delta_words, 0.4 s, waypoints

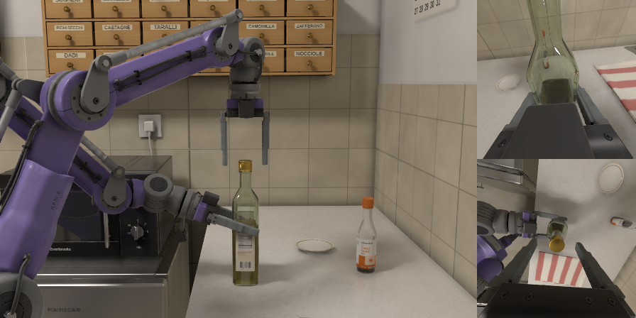R 13 173 1116, 0 100 0, 100 0 10, 80. L 32 332 1116, 94 34 -1, -2 0 -100, 62. Camera 466, 0 15 99, 100 1 0

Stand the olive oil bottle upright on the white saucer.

R left 17 up 40 near 16 tipaway 0 L up 16 tipaway 0 close 10
